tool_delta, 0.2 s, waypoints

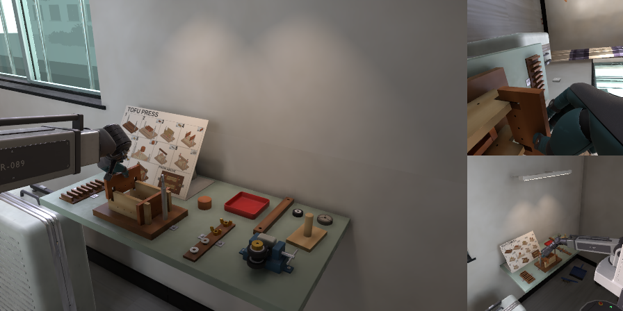R -352 464 1014, 32 75 58, -91 6 41, 8, tips 16 36 122, 23 61 122, 6 58 123, -8 29 64, -17 31 57. Base. Camera 597, 1 36 93, 100 -2 0

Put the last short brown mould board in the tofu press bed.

R505500506500500500492t499509496i500497499m500493497r500500498l501500501 B500500500
